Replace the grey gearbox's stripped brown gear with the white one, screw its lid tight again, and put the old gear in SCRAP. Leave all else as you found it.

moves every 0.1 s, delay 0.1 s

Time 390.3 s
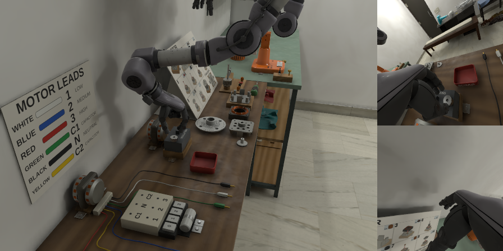C530 R514559606487599503448491585096t515488623i526605624m505606625r484606622l460602603e594568574 L487629471500600501406500465029t515475624i522431625m505431625r489460566l473462560e537555470

hold
hold
hold
L500503500500502500500
L500508500500505500500
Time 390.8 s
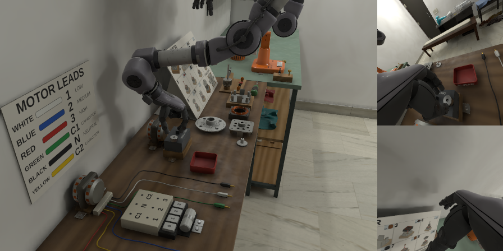C530 R514559605487599503448491585096t515488623i526605624m505606625r484606622l460602603e594568574 L488630470500600500406500467029t515475624i522431625m505431625r489460566l473462560e537555471

L500513500500505500500
L500515500500504500500
L500512500
L500507500
L500503500
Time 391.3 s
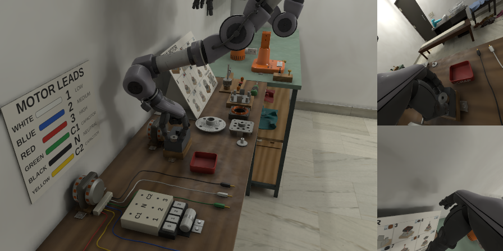C530 R514559606487599503448491585096t515488623i526605624m505606625r484606622l460602603e594568574 L488636470500600500404500472029t515475624i522431625m505431625r489460566l473462560e533553474

L500502500
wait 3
Lt500499500i500502500m500502500
Lt500496500i500505500m500505500
hold
Lt500496500i499506500m500505500
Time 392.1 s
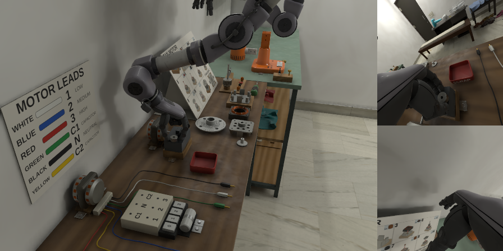C530 R514559605487599503448491585096t515488623i526605624m505606625r484606622l460602603e594568574 L488636470500600500404500472027t515474624i522432626m505433625r489460566l473462560e532552474

Lt500501500i499506500m500505500
Li499506500m500505500
Lm500505500
Lt501492498i500506498m500503498l500500499
Lt503475492i499513495m500510494r500500498l500500498
